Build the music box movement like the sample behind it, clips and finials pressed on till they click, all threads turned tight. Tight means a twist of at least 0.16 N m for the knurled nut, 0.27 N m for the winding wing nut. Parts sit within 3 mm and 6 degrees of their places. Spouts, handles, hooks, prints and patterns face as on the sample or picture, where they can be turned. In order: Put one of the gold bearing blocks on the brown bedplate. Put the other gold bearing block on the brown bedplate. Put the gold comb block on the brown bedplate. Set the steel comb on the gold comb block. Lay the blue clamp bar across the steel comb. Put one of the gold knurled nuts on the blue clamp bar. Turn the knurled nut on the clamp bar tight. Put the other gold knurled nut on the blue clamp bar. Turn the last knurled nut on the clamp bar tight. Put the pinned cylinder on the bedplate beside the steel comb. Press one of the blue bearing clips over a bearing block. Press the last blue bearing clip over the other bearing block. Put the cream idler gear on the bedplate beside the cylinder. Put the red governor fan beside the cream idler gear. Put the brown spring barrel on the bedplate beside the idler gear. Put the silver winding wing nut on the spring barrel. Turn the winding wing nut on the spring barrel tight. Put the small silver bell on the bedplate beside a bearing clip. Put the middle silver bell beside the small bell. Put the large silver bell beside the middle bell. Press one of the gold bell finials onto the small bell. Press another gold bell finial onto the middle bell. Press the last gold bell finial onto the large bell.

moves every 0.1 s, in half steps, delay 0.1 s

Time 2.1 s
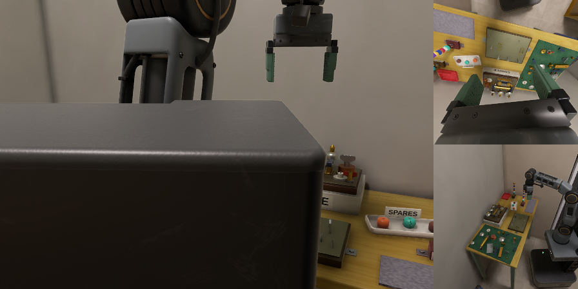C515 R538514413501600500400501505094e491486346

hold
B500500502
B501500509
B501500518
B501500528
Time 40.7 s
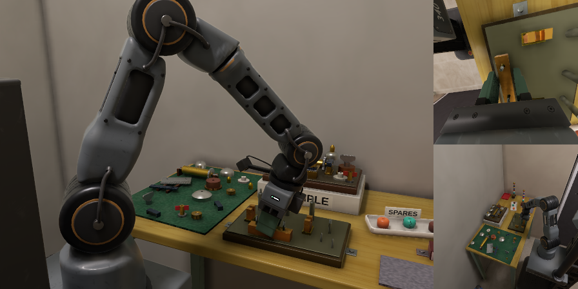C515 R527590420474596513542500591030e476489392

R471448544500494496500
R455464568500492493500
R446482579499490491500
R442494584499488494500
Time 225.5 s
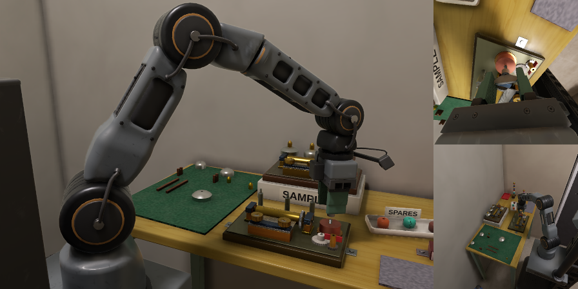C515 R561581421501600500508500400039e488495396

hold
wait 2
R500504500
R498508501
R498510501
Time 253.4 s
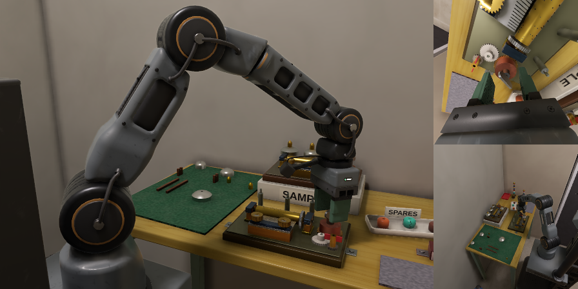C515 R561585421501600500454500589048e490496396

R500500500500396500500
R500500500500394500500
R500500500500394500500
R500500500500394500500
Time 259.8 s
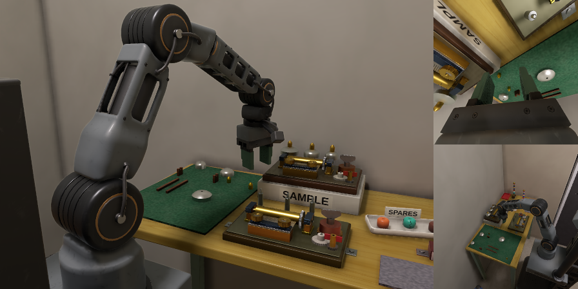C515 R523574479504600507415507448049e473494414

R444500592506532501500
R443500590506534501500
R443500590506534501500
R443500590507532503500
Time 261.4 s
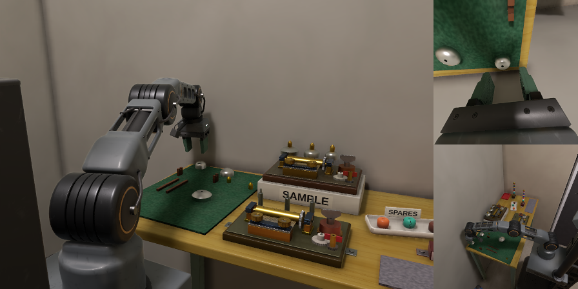C515 R481585546509598518408501539049e462530453

hold
hold
hold
R513504509500502500500
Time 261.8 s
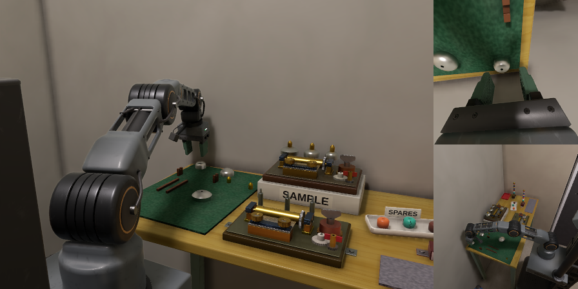C515 R481586545509598518408501540049e463530453

R524508516501506502500
R520512513
R508512505
R500522500
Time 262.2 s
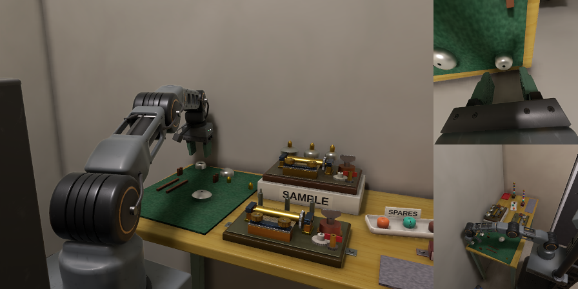C515 R484588548508598519409500542049e464537455

R500534500
R500538500
R499538498
R500528500
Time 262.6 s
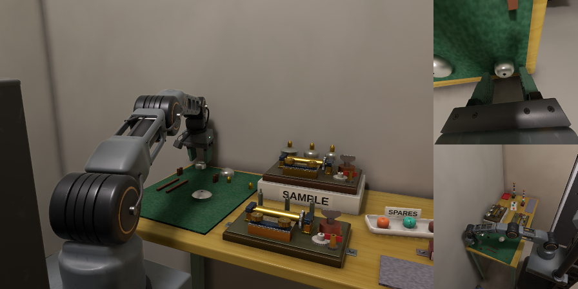C515 R484595548508598519409500542049e464538456

R500516500
hold
hold
hold
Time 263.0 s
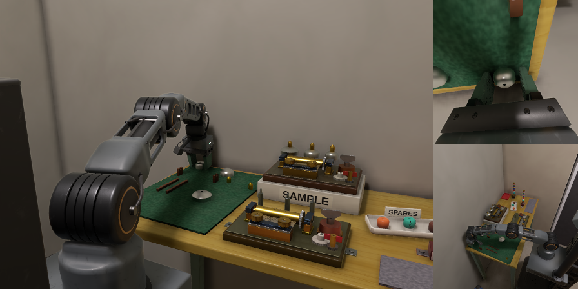C515 R484598548508598519409500542049e464538456

R502500499500500500482
hold
R500500500
hold
hold
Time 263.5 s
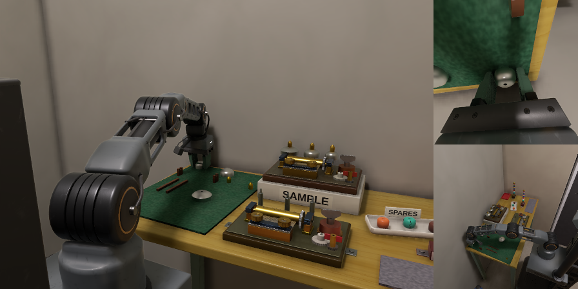C515 R484598548508598519409500542037e464538456

hold
R500494500500500500492
R500484500
R502464499
R503442498500502500500
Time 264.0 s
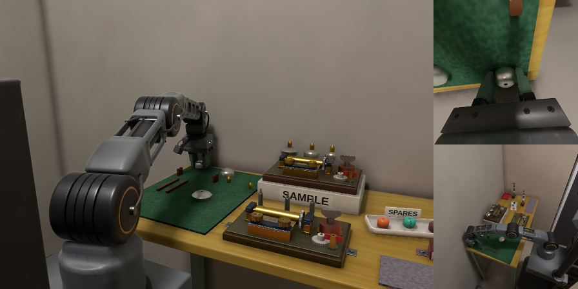C515 R484596548508598519409500542037e464537456

R511428484498506501500
R523426462498510501500
R540442439500510500500
R550468421499510498500
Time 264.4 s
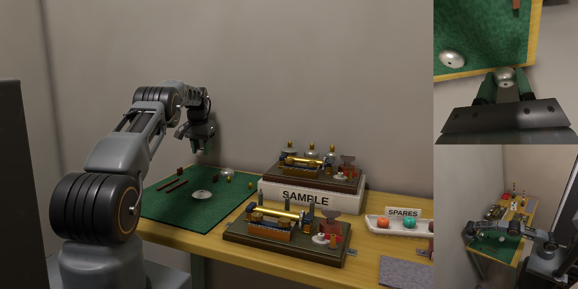C515 R487581542509598518412499547037e466524449

R554490414497510499500
R558498412498512501500
R557500410498512501500
R557500410500510500500
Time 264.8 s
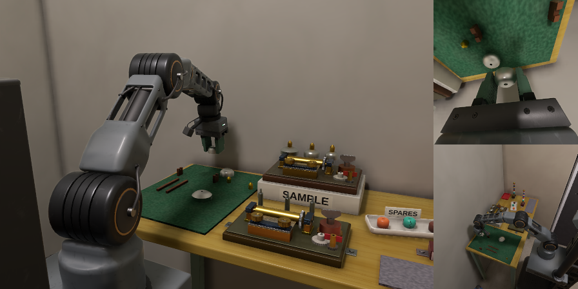C515 R500579524510598517416500554037e469508436

R556500413500510500500
R556500413498512501500
R556500413497512499500
R556500413499510498500
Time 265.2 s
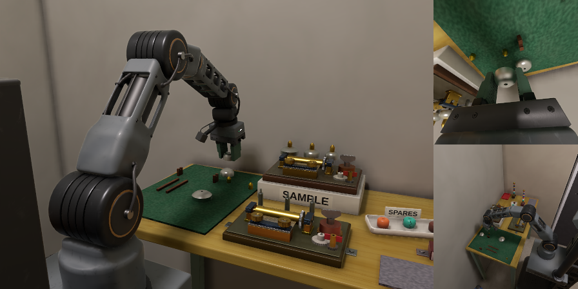C515 R512579505511598516421499561037e472500424

R558500412499510498500
R558500412500512500500
R558498412498512501500
R556498413498512501500
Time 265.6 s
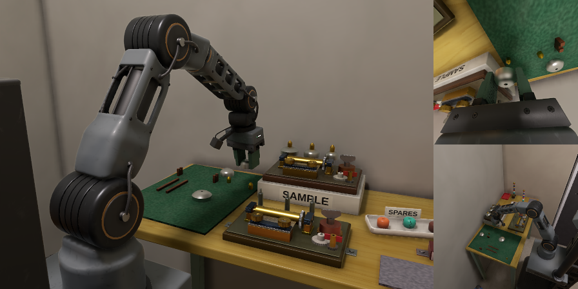C515 R525579486513598515426500567037e474495414

R558500412500510500500
R558500412499510498500
R556498413499512498500
R556500413500512500500
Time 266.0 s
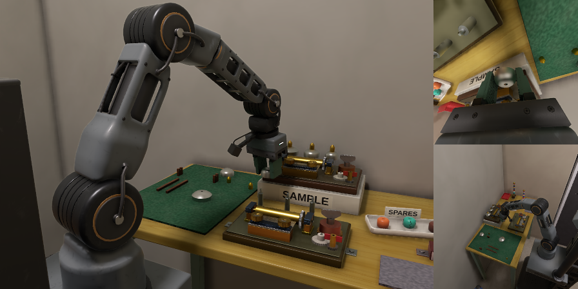C515 R537579467514598514431500573037e476493406

R556500413500510500500
R558500412499510498500
R553504419499512498500
R547508428500512500500
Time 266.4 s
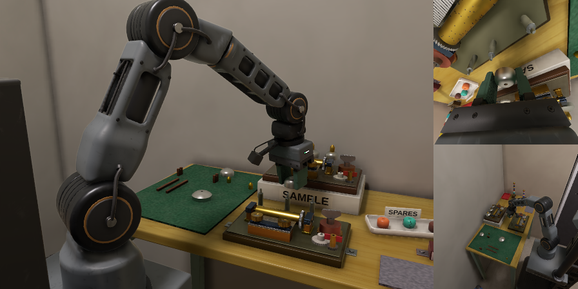C515 R550579448516598513437500578037e479492400

R535514447500510500500
R520518471499506498500
R509516487
hold
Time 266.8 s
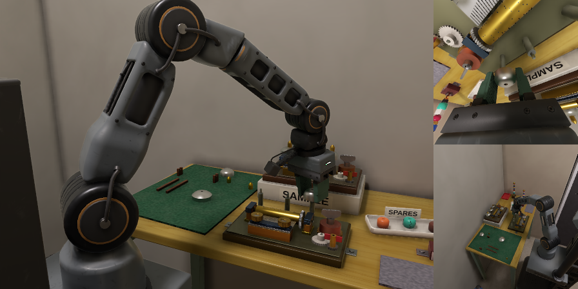C515 R556583438517598511442500582037e482493399

hold
hold
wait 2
R498502501
R497506499
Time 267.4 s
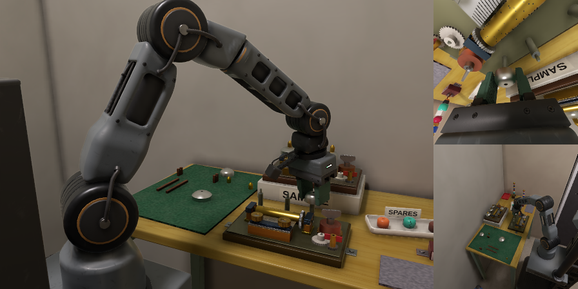C515 R556583438517598511442500582037e482493399

R499510498
R500512500
R500510500
R500510500
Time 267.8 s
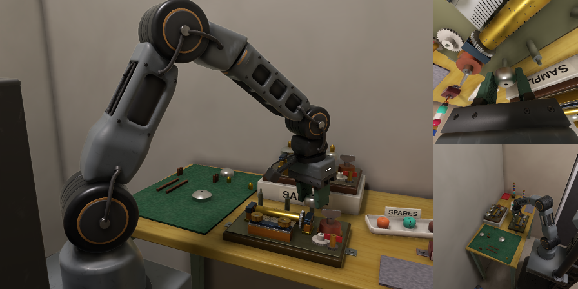C515 R556585438517598511442500582037e483493399

R500512500
R500512500
R500510500
R500510500
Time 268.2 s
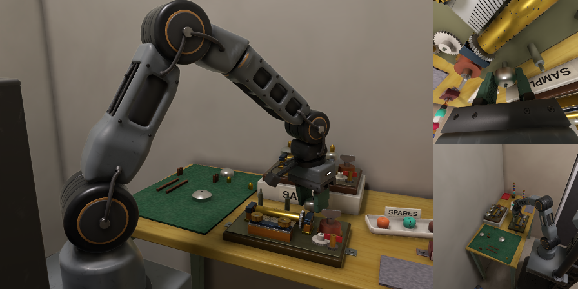C515 R556588438517598511442500582037e484494400

R500506500
R500506500
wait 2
R500504500498502501510
R500502500498502501508
R500500500500500500500
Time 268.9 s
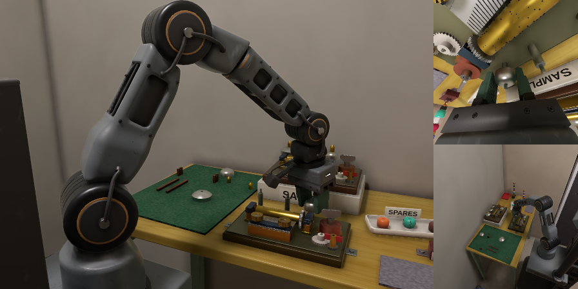C515 R556588438517598511443501582037e484494400

hold
hold
hold
hold
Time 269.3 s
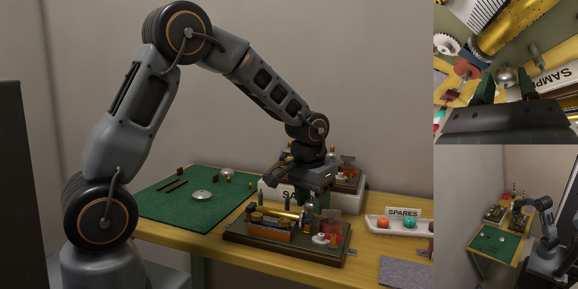C515 R556588438517598511443500582045e484494400

hold
R500488500
R498474504500500500514
R493456516
R482448532499500503500
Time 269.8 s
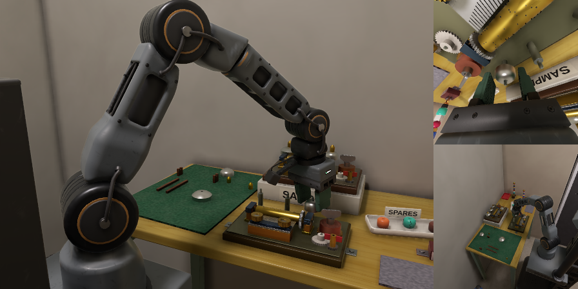C515 R556584438517598511443500582046e482493399

R469458560498500504500
R456478584496500505500
R449494598496500505500
R447500600499500506500
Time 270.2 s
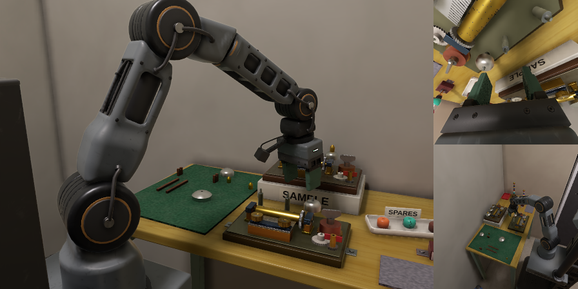C515 R548577453514599509443501582059e479493404

R449500596499500506500
R447500597498500504500
R449502598498500504500
R449502598497500507500
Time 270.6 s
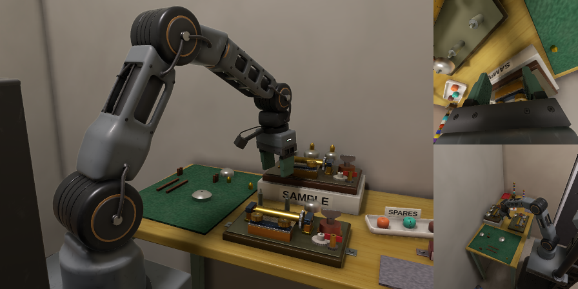C515 R537577474511599507443500582059e478496414

R449500596
R447500597498500504500
R447500597498500504500
R449502598497500507500
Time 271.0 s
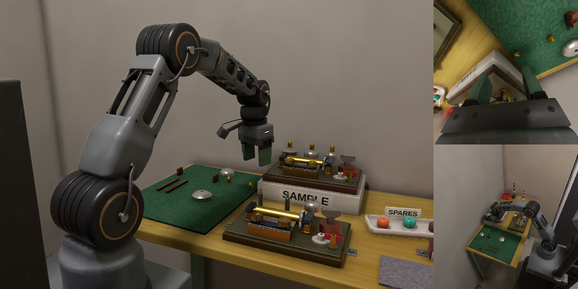C515 R525576495508600505443501582059e478503426

R449502598
R449502596498500504500
R451512595499500506500
R454530588499500506500
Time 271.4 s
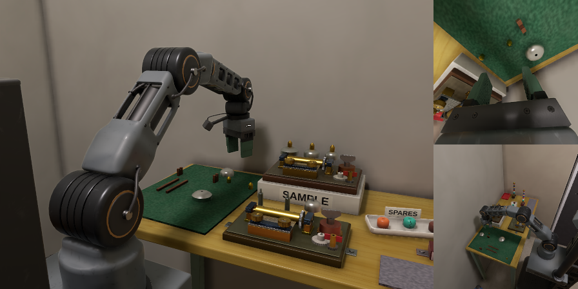C515 R514577516504600502443501582059e477516440

R468552562498500504500
R482564535498500504500
R492554514
R498534504499500503500
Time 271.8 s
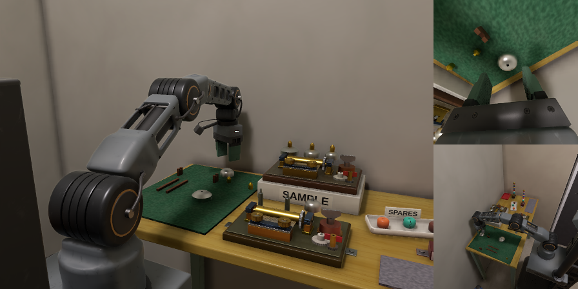C515 R507588527501600500443500582059e476529449

R500514500
R502504499
hold
hold
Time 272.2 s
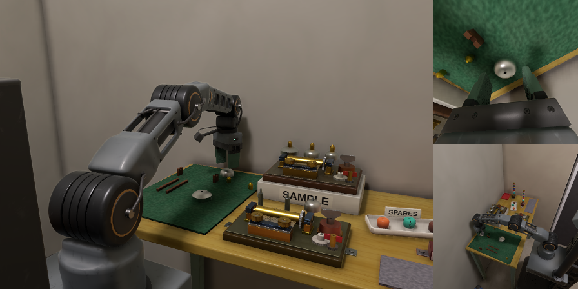C515 R507591527500600500443500582059e477530449

R500506500
R500516500502500499500
R500528500
R499536498
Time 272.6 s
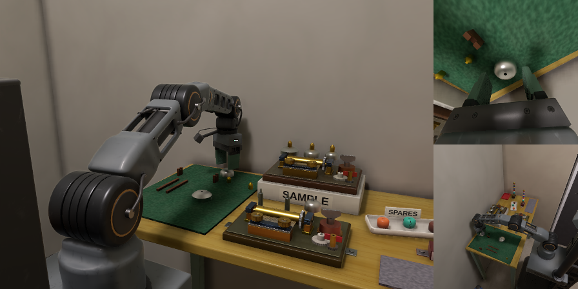C515 R507593527501600501443500582059e477530449

R499532498
R500520500
R500508500
hold
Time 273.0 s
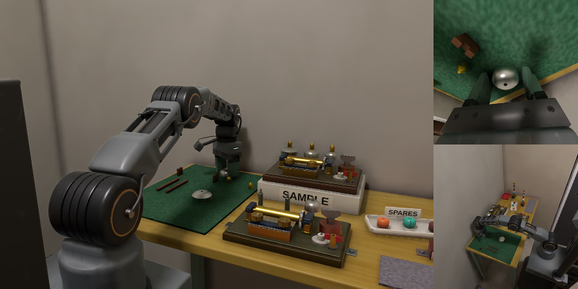C515 R507599527501600501443500582059e477531450

hold
R500500500500500500481
hold
hold
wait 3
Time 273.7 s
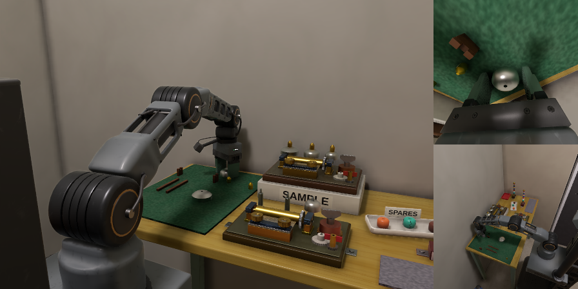C515 R507599527501600501443500582051e477532450

hold
hold
R500496500
R500488500500500500492
R502474499
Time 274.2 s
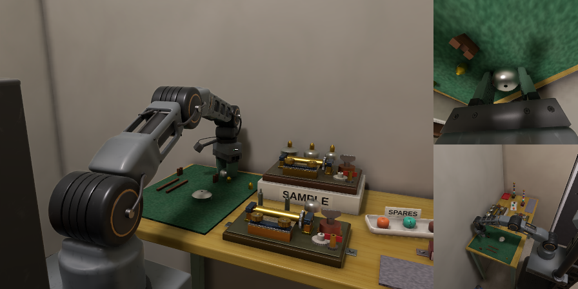C515 R507599527501600501443500582045e477531450

R502450496
R504430491500502500500
R513424468500506500500
R524434440498508501500
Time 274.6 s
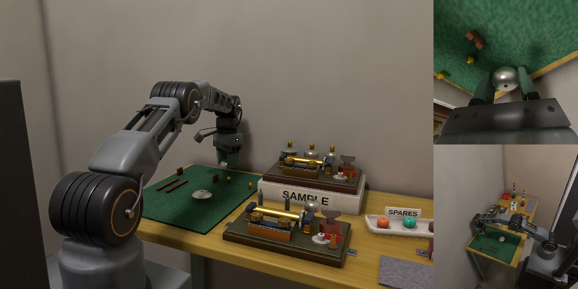C515 R508587526501600501444500583045e477524446

R534458415498508501500
R538484403500508500500
R540498399500508500500
R542500398498508501500
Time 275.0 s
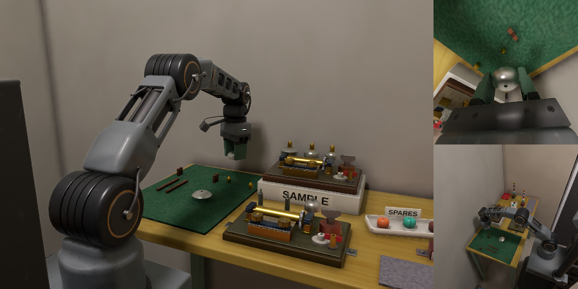C515 R515580507500600501450499586045e478508432

R542500398498508501500
R542500398500508500500
R542498398499508498500
R540498399499508498500
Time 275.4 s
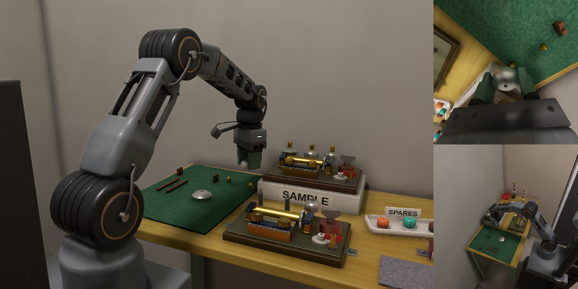C515 R525580485500600501455499589045e478499419

R540500399498508501500
R542500398498508501500
R542500401500508500500
R539500400499508498500
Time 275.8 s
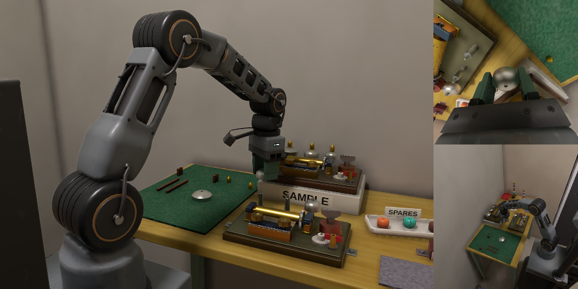C515 R534580463500600501460499592045e479494408

R535504409499508498500
R531512426498508501500
R521516454
R511518476499502498500
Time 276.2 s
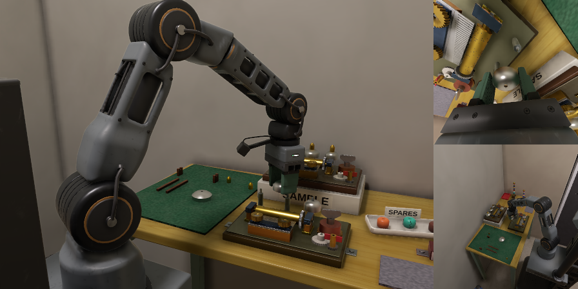C515 R541582445500600501466499594045e480493402

R504512491499502498500
hold
hold
hold
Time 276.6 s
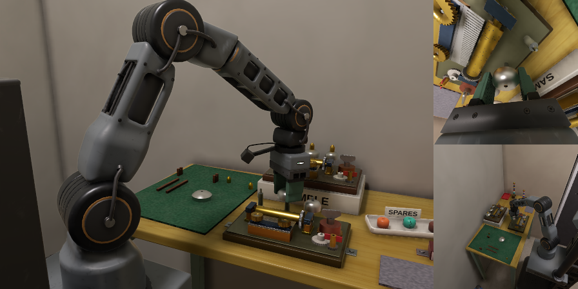C515 R542584443501600500467500594045e480493402

hold
R500504500
R500508500
R500510500
R500510500
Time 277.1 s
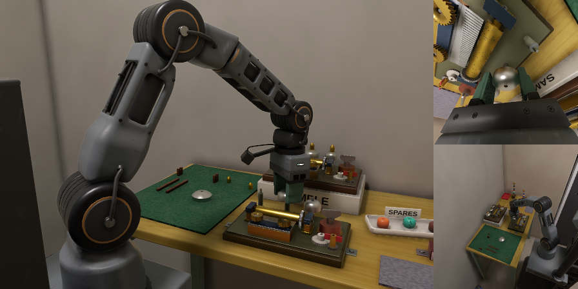C515 R542585443501600500466500594045e481493403

R500510500
R500510500
R500510500
R500510500
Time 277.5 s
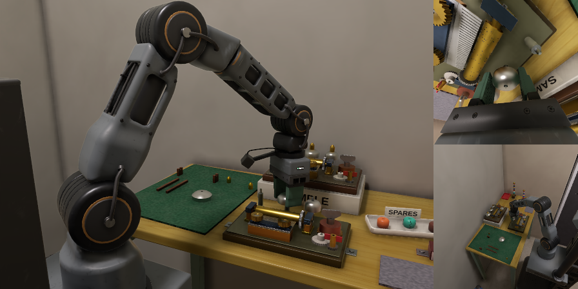C515 R542587443501600500466500594045e482494403

R500510500
R500510500
hold
hold
R500502500500500500510
